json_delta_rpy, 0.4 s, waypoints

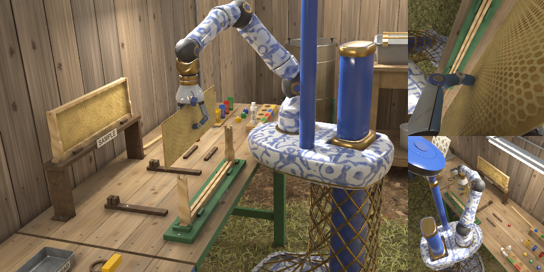R 199 448 240, 1 1 -100, 95 32 1, 0, tips 0 -11 133, 6 4 132, -6 4 132. Base. Camera -729 1493 726, 60 -72 -35, -78 -62 -6

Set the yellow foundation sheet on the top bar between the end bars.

{"arm": {"position": {"x": -45.8, "y": -17.5, "z": 5.5}, "rotation": {"roll": -0.4, "pitch": 0.3, "yaw": 0.0}, "thumb": {"thumb_x": 0.0, "thumb_y": 6.8, "thumb_z": -4.3}, "index": {"index_x": -7.4, "index_y": -5.0, "index_z": -6.6}, "middle": {"middle_x": 7.9, "middle_y": -4.8, "middle_z": -6.9}}, "base": {"forward": 0.1, "left": 0.0, "turn_left": 0.0}}
